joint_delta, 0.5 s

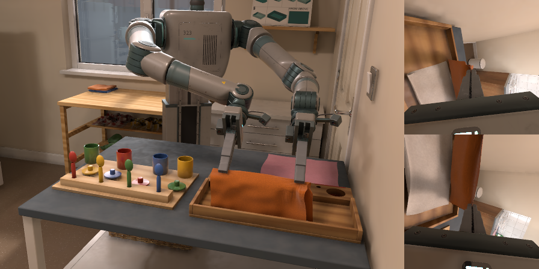R joints 84 10 -103 68 32 -80 13, 882 -123 124, 73 -40 -56, 49 -27 83, 2. L joints 70 10 -66 44 60 -33 92, 976 42 123, 73 -40 -56, 49 -27 83, 2. Torso joints 766. Base. Camera 1738 -414 505, -92 25 -30, 25 97 3

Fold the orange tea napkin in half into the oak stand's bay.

R483497499509516500510502 L481518493530486478520503 T503 B500500500
